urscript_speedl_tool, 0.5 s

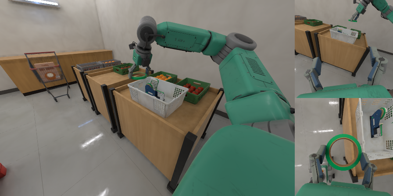R -46 175 519, -21 91 37, 87 0 50, 89. L -359 219 110, 48 18 86, 84 -37 -39, 116. Base. Head -45 32. Camera 570, 0 53 85, 100 0 0

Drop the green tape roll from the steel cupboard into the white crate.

speedl(in_tool([-0.001, 0.001, 0.000, 0.00, 0.00, 0.00]), a=5) # right
rq_move(102) # right
speedl(in_tool([0.000, 0.001, 0.001, 0.00, 0.00, 0.00]), a=5) # left
rq_move(0) # left
set_base([0.021, 0.004, -0.018])
set_head([0.00, 0.00])
